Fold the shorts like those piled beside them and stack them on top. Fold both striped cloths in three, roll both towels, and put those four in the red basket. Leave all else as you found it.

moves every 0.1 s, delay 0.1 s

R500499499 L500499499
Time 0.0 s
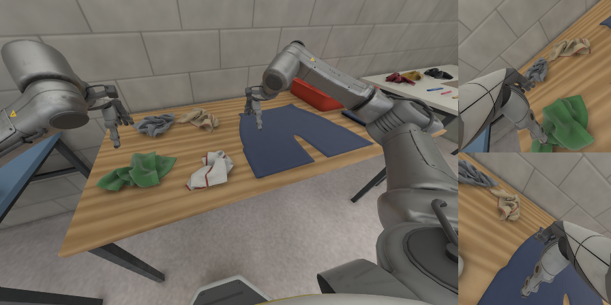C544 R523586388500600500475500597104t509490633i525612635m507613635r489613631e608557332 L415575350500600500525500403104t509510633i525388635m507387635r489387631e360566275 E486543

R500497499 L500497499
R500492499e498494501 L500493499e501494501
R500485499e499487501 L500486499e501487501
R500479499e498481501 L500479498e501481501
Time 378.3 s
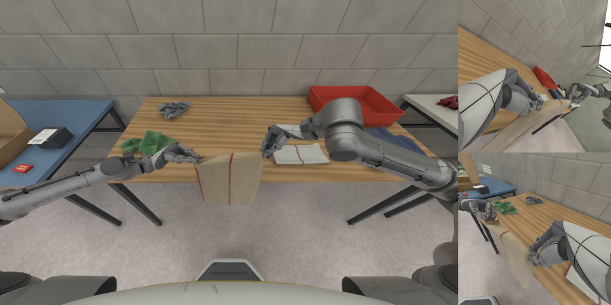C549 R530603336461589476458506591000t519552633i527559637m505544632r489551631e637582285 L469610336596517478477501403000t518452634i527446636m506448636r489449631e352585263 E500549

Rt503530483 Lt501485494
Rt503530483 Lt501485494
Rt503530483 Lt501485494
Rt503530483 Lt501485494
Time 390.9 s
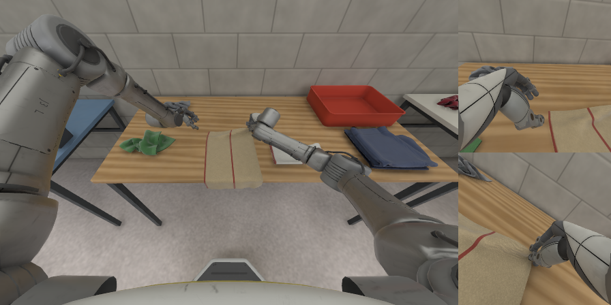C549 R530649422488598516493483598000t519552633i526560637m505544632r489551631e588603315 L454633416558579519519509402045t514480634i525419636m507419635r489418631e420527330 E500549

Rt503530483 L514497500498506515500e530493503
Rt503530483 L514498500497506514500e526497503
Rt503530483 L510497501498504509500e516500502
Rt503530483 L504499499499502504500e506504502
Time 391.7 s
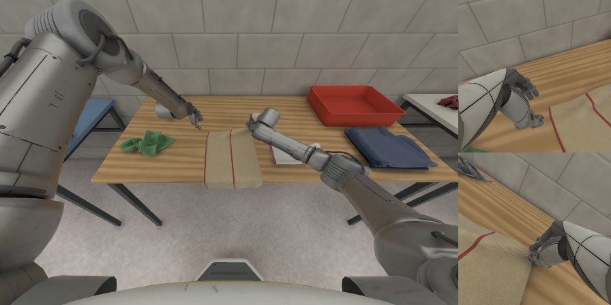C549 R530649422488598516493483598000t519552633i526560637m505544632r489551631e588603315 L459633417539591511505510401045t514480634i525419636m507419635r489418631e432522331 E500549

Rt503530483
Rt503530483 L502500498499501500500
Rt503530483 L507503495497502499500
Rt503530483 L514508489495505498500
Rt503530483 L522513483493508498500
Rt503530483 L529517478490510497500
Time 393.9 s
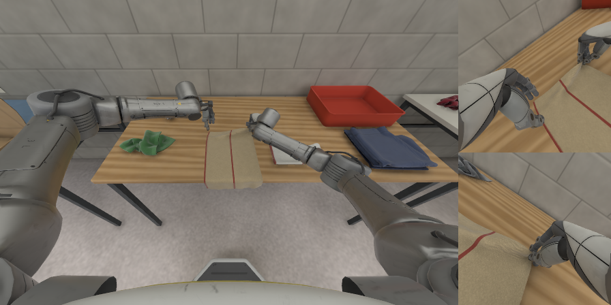C549 R530649423488598516493483598000t519552633i526560637m505544632r489551631e588603315 L472627410512599491484493402045t514480634i525419636m507419635r489418631e400558326 E500549

Rt503530483 L483482511508493503500e497509498
Rt503530483 L491490505504496502500
Rt503530483 L497495502
Rt503530483
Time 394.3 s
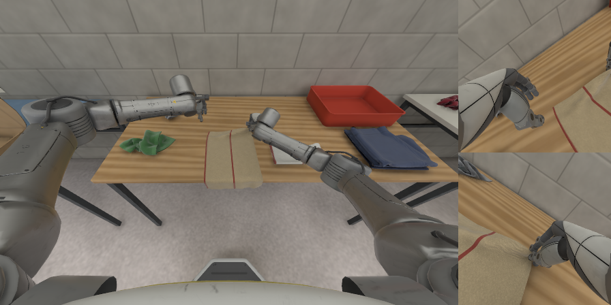C549 R531649423488598516493483598000t519552633i526560637m505544632r489551631e588602315 L464620416507600503495503400045t514480634i525419636m507419635r489418631e397561324 E500549

Rt503530483
Rt503530483
Rt503530483 L501499498
Rt503530483 L502502498t500499500i500501500m500501500r500501500
Rt503530483 L506516499501499501500
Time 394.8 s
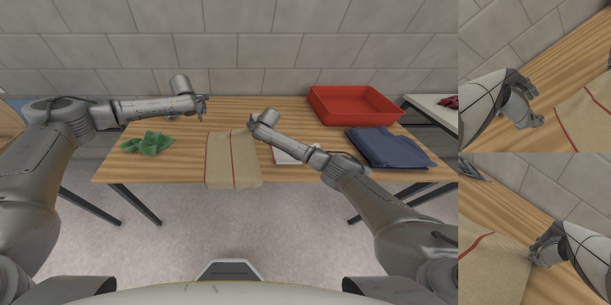C549 R530649423488598516493483598000t519552633i526560637m505544632r489551631e588602315 L464620416507600503495503400045t514480634i525419636m507419635r489418631e397561324 E500549

Rt503530483 L511533500501498503500
Rt503530483 L514542500500497504500
Rt503530483 L515543501500497503500
Rt503530483 L515542500501498503500e526526504
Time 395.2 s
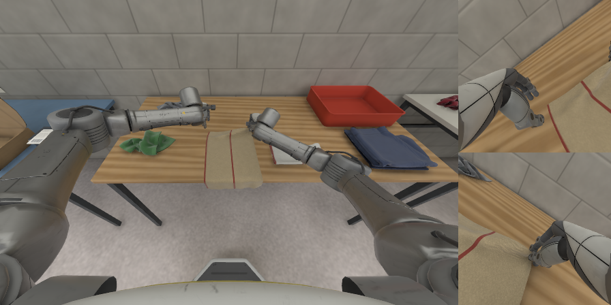C549 R530649423488598516493483598000t519552633i526560637m505544632r489551631e588602315 L468634417503600503498503400043t514479634i525420636m507420635r489419631e403568325 E500549

Rt503530483 L514541499501498503500e526526502
Rt503530483 L509530499e520520501
Rt503530483 L503519499501499501500e512515499
Rt503530483 L499513499e507509499
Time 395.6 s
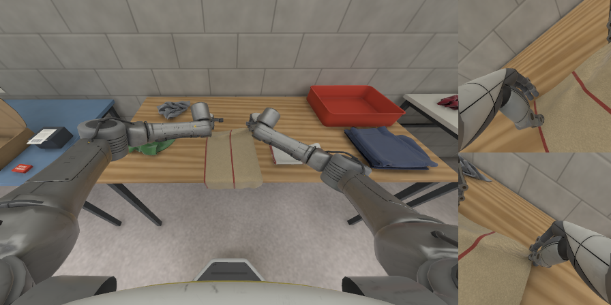C549 R530649422488598516493483598000t519552633i526560637m505544632r489551631e588602315 L473649417500600503500503400043t514479634i525420636m507420635r489419631e411578326 E500549

Rt503530483 L499512498
Rt503530483 L500510499
Rt503530483 L500509499
Rt503530483 L500505499
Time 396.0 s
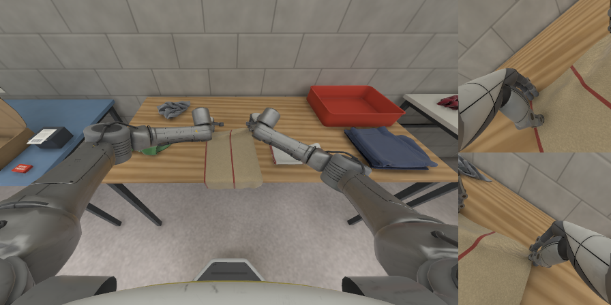C549 R530649423488598516493483598000t519552633i526560637m505544632r489551631e588602315 L473654418500600504500504400043t514479634i525420636m507420635r489419631e413581326 E500549

Rt503530483
Rt503530483
Rt503530483
Rt503530483 Lt500499500i500503500m500502500r500502500
Rt503530483 Lt501496500i500506500m500505500r500505500
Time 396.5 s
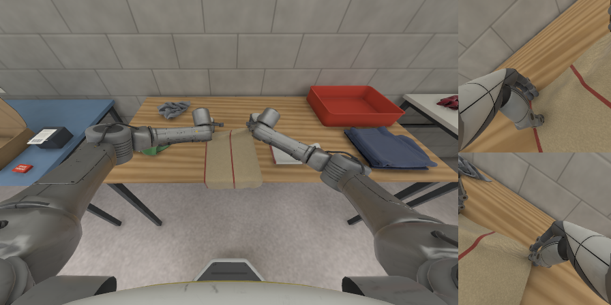C549 R530649423488598516493483598000t519552633i526560637m505544632r489551631e588603315 L473654418500600504500504400043t514479634i525420636m507420635r489419631e414582326 E500549

Rt503530483 Li500506500r500505500
Rt503530483 Lt501496500i500506500m500505500r500505500
Rt503530483 Lt501496500i500506500m500505500r500505500
Rt503530483 Lt501495500i500506500m500505500r500505500
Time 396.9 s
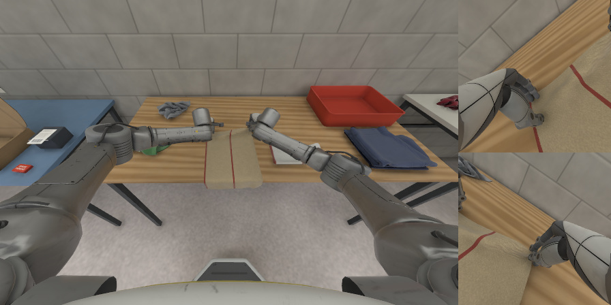C549 R530649423488598516493483598000t519552633i526560637m505544632r489551631e588603315 L473654418500600504500504400035t514477634i525427636m507426635r489425631e414582326 E500549

Rt503530483 Li500506500m500505500r500505500
Rt503530483 Lt501495500i500506500m500505500r500505500
Rt503530483 Lt501495500i500506500m500505500r500505500
Rt503530483 Lt501494500i500506500m500505500r500505500
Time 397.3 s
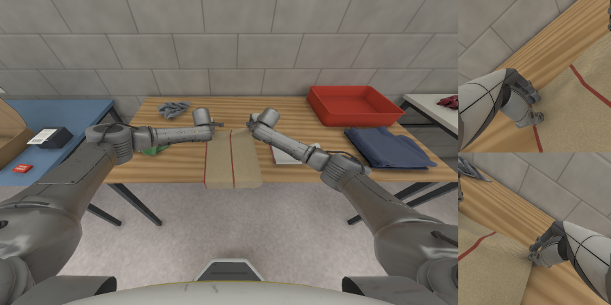C549 R530649423488598516493483598000t519552633i526560637m505544632r489551631e588602315 L473654418500600504500504400025t514474634i525435636m507432635r489432631e414582326 E500549

Rt503530483 Lt501494500i500507500m500505500r500505500
Rt503530483 Lt501493500i500507500m500505500r500505500
Rt503530483 Lt501493500i500507499m500505500r500505500
Rt503530483 Lt501493500i500507499m500505500r500505500
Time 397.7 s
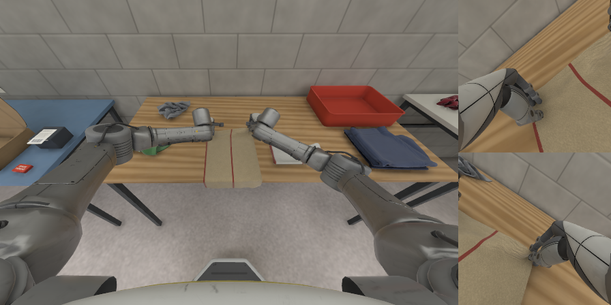C549 R530649423488598516493483598000t519552633i526560637m505544632r489551631e588602315 L473654418500600504500504400012t515469635i525443636m507438635r489438631e414582326 E500549

Rt503530483 Lt501493500i500505499m500505500r500505500
Rt503530483 Lt501493500m500506500r500505500
Rt503530483 Lt501493500m500506500r500505500
Rt503530483 Lt501492500m500506500r500506500
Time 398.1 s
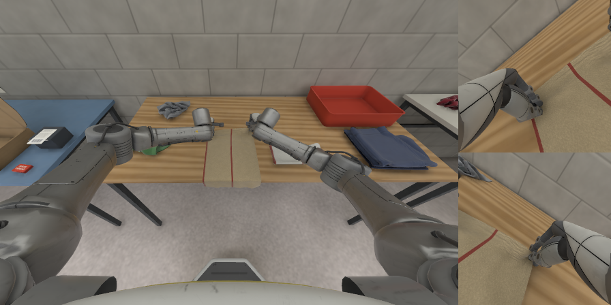C549 R530649423488598516493483598000t519552633i526560637m505544632r489551631e588602315 L473654418500600504500504400000t516463635i525449635m507444636r489444632e414582326 E500549

Rt503530483 Lt501491499
Rt503530483 Lt501494499i500501500m500503499
Rt503530483 Lt502481494i498507497m499506497
Rt503530483 Lt504470487i496515493m499508495
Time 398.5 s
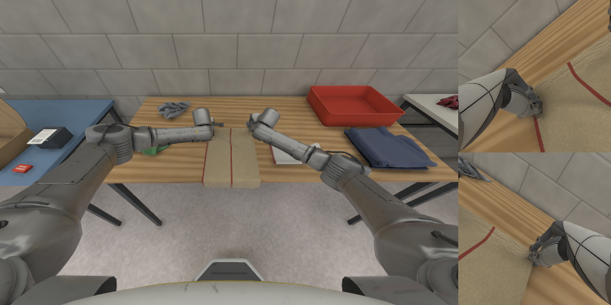C549 R530649423488598516493483598000t519552633i526560637m505544632r489551631e588602315 L473654418500600504500504400000t517459636i525448635m507449636r489449632e414582326 E500549

Rt503530483 Lt505462480i494519490m499511493
Rt503530483 Lt505464481m499510494
Rt503530483 Lt504466482i495521489
Rt503530483 Lt504469483m501504498
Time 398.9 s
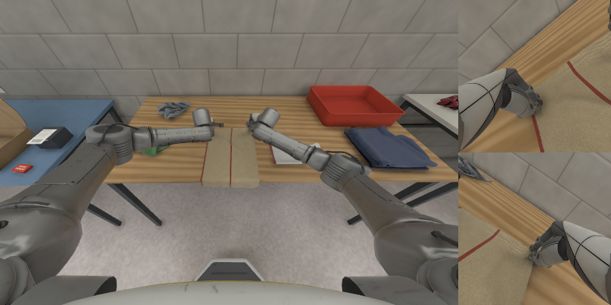C549 R530649423488598516493483598000t519552633i526560637m505544632r489551631e588602315 L473654418500600504500504400000t518452633i526446636m505456632r489450631e414582326 E500549

Rt503530483 Lt504469484r500499500
Rt503530483 Lt504470484i492521490
Rt503530483 Lt504470484
Rt503530483 Lt503470484
Rt503530483 Lt503470484
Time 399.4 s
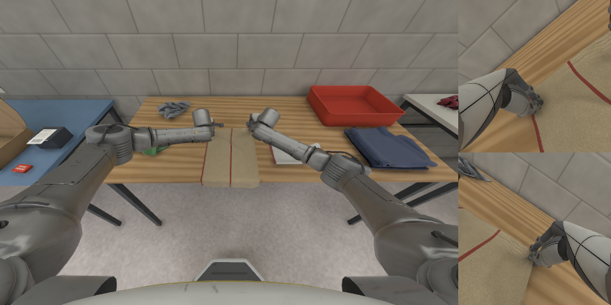C549 R530649423488598516493483598000t519552633i526560637m505544632r489551631e588602315 L473654418500600504500504400000t518451633i527446636m505457631r489450631e413582326 E500549

Rt503530483 L499497498500501499500t503470484
Rt503530483 L499492497501502497500t503470484
Rt503530483 L499487496502502496500t503470484
Rt503530483 L499484495503502495500t503470484
Rt503530483 L499487496502502496500t503470484
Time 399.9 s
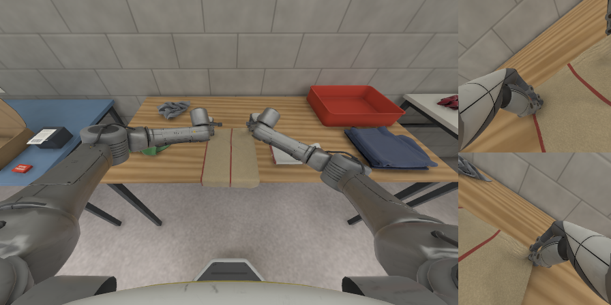C549 R530649422488598516493483598000t519552633i526560637m505544632r489551631e588602315 L473652417503600505498505400000t518451633i527446636m505457631r489450631e410581325 E500549

Rt503530483 L500493497t503470484
Rt503530483 L500497499500500499500t503470484
Rt503530483 Lt499502501i498500500m502489504r500495500
Rt503530483
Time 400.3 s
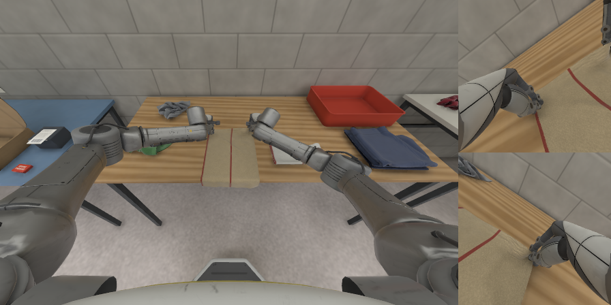C549 R530649423488598516493483598000t519552633i526560637m505544632r489551631e588602315 L473649416507599507497507400000t518451633i527446636m505457631r489450631e407581324 E500549

Rt503530483 Lt499505501i499499500m502490504
Rt503530483 Lt500500499i499503499m501494502
Rt503530483 Li499503499m500495502
Rt503530483 Lt500501500
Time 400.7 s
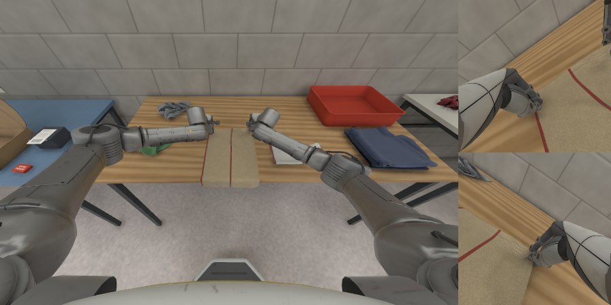C549 R530649423488598516493483598000t519552633i526560637m505544632r489551631e588602315 L473649416507599507497507400000t518453634i526443636m506451633r489445631e407581324 E500549

Rt503530483 Lt500500499
R500496498t503530483 L500497498501501500500
R500488495499500499500t503530483 L499492496502502500500m500494503
R500482493t503530483 L498488494503502499500t500501500
R500479493499499499500t503530483 L498486493503503499500
